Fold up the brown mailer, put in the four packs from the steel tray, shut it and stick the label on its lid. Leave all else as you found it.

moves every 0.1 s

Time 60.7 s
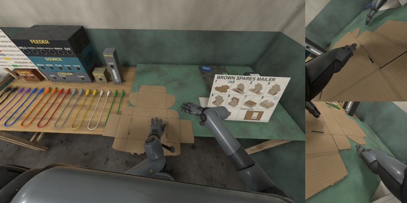C553 R566669345498600503452497588027t559603574i533640600m506653601r478644597e593614235 L506670309501600508493508401029t559397574i533357597m506347601r478356597e433622226

L499513503512500499500
L500517502515500499500
L501518502515500498500
L500518503515500498500
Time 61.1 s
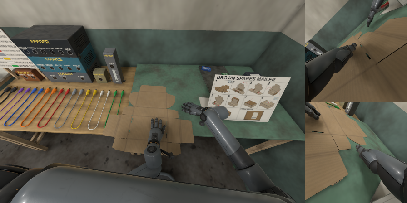C553 R566669345498600503452497588027t559603574i533640600m506653601r478644597e593614236 L506676311502596528493528404029t559397574i533357597m506347601r478356597e430621226

L500518504515500499500
L501518505514500499500
L501517505514501498500
L500510506515501498500
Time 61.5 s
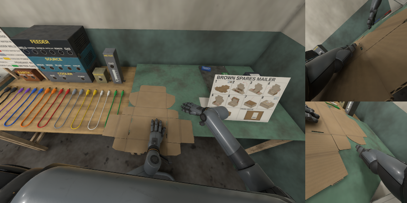C553 R566669345498600503452497588027t559603574i533640600m506653601r478644597e593614236 L506684314503587548494549413029t559397574i533357597m506347601r478356597e429622232

L500504506515500499500
L499503506515500499500
L500503506515500499500
L500502507515500500500t499500500
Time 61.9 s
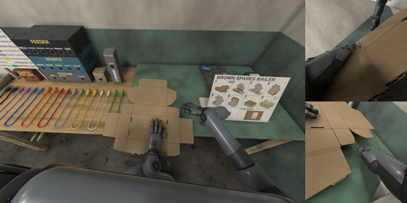C553 R566669345498600503452497588027t559603574i533640600m506653601r478644597e593614236 L507684317505574567495568426028t558397574i533357596m506347601r478356597e430623239

L499502507515500500500r500499499
L499502507515499500500r500500499
L500503507514499500500r500501500
L500503505509500500500
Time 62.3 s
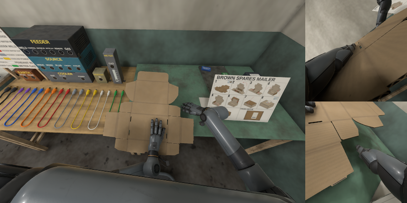C553 R566669345498600503452497588027t559603574i533640600m506653601r478644597e593614236 L507683320506557582496582444028t556396574i533357596m506347601r478355596e436623245

R498502502501499500500 Lt502500500r500501501
R486506508504494502500 Lr500501502
R472509515507489505500 Lm500501501
R462511520509485507500 Lt501500500
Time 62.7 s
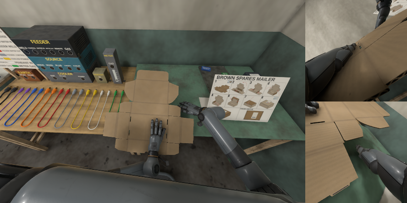C553 R560671349494599508445490583027t559603574i533640600m506653601r478644597e592614239 L507683320507554584496584446028t558397574i533357596m506347601r478355596e436624246

R457512522509483507500
R457511522507483507500 Lm500501501
R460508520505484506500 Lt501501500
R468505515504487504500 Lt500500501m500501502
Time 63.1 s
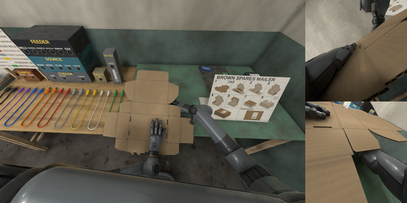C553 R541676357482597516428476565027t559603574i533640600m506653601r478644597e588613252 L507683320506554584495584446028t559397574i533357596m506347601r478355597e436624246

R478503510503491503500 Lt500500501
R489502506
Lm500500501
R500500501 Lt498499500m500501501
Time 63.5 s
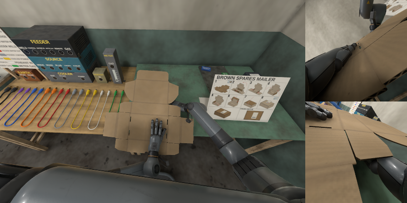C553 R535677360478596517423472558027t559603574i533640600m506653601r478644597e585612257 L507683320506554584495584446029t560397574i533357596m506347601r478355597e436624246

Lt497499500m500503503
Lt501500500m500505505
Lt501500500m500499499
Lt501500500m500498497r500500499
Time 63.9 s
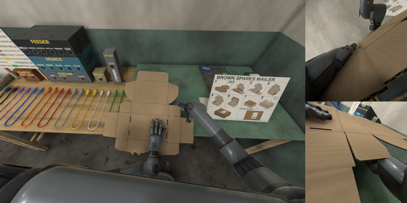C553 R535676360478596517424472558027t559603574i533640600m506653601r478644597e585612257 L507682320506554584495584446027t559397574i533357596m506350605r478356598e436624246

R501502502 Lt501501500m500498496
Lm500499498
Lt499500500m500499497
Lt496499501m500499497
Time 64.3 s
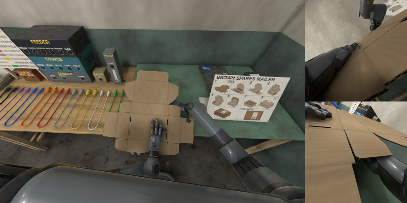C553 R535677360478596517424472558027t559603574i533640600m506653601r478644597e585612258 L507683320506554584495584446030t562399574i533357596m506348603r478356597e436624246

Lt495498501m500499496
L498504502495499501500
L498504499488499502500t499500500m500502499r500499500
L497504496483499502500m500500499r500499500
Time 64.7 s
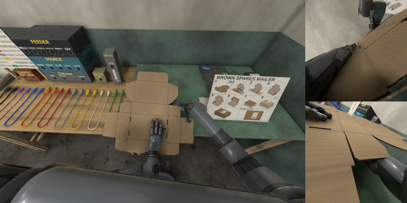C553 R535677360478596517424472558027t559603574i533640600m506653601r478644597e585612258 L507683319506561579495579439028t557396574i533357596m506348600r478355596e434623244

L498504495481499502500t500501499m500502503r500501501
L499504494480499502500t499500500m500500502r500501501
R500500500 L499505494481499502500r500501501
R498493496499498498500 L499506494481499502500t502501500m500501502
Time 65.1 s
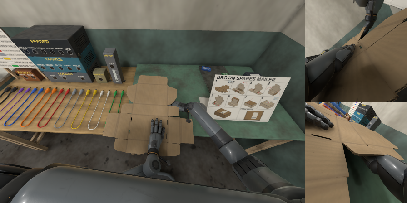C553 R535677360478596517424472558027t559603574i533640600m506653601r478644597e585612257 L507684316505580560494560420029t554396574i534356595m506346599r478354595e429622236

R495482489497495495500 L499507493479500502500t503501500i500502502m500501502r500502503
R493477481496495495500 L499508494482500502500i500503504
R493479474 Lt503500500
R494486469500499499500 Lt505501500i499505506m500504506r501506507
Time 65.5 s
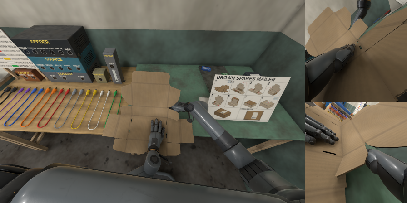C553 R534670352483598512419479555026t555604574i533640600m506653601r478644597e590612252 L506685313504590544494544411031t555396574i534354593m506344597r478353594e430622230

R495495466503500500500t504499499 Lt503501500i499506506m500505506
R495503467506500500500 Lt503501500i499505505m500505506r501505505
R497511470510499499500t506498499 Lt503501500i499504505
R497514476510499498500 Lt502501500i499504505
